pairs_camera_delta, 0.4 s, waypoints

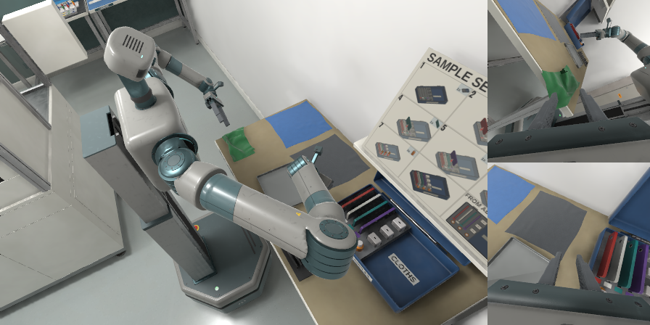R 310 79 1128, 51 22 83, 69 48 -54, 38. L -102 -213 1535, 43 84 -35, -40 -17 -90, 57. Base. Camera 1078, -18 -62 -77

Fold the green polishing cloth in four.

R: position x=+0 y=+0 z=+0 | L: position x=+23 y=+12 z=+44 rotation rx=-23.5 ry=-12.4 rz=+8.4 | base forward=+0 left=+0 turn_left=+0.0
